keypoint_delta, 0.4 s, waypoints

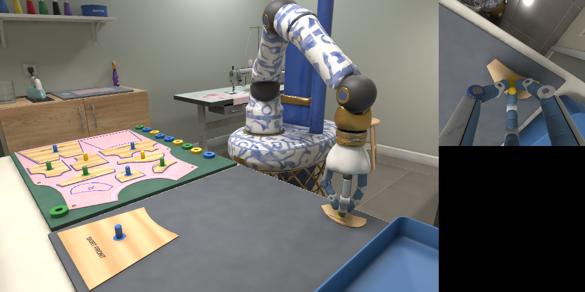R 267 350 599, -1 100 0, 65 0 -76, 11, tips 0 -13 147, 12 7 148, -11 7 148. Base. Camera 386, -1 32 95, 100 3 0

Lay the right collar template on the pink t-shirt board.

R486464503508499492493499508t500507495i489494493m510494493 B500500500
